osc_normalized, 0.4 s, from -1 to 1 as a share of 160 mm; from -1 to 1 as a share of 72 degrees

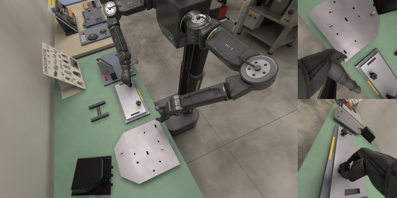R 419 -15 936, 0 0 -100, 45 89 0, 11, tips 13 24 104, 13 57 105, 6 37 60, -8 33 53, -18 33 49. L 351 332 1021, 23 -84 -48, -17 -52 84, 81, tips 13 11 103, 17 -89 104, 3 -90 105, -11 -90 102, -24 -88 86. Base. Camera 469 699 1701, -13 -56 -82, -92 38 -11

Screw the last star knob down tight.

[0.000, 0.000, 0.000, 0.000, -0.004, -0.372, 1.00, -0.010, -0.041, 0.045, -0.012, 0.026, 0.044, 0.000, 0.000, -0.020, 0.001, 0.000, -0.014, 0.000, 0.001, -0.017, 0.000, 0.000, 0.000, 0.000, 0.000, 0.000, -1.00, 0.000, 0.000, 0.000, 0.000, 0.000, 0.000, 0.000, 0.000, 0.000, 0.000, 0.000, 0.000, 0.000, 0.000, 0.000, 0.000, 0.000, 0.000]
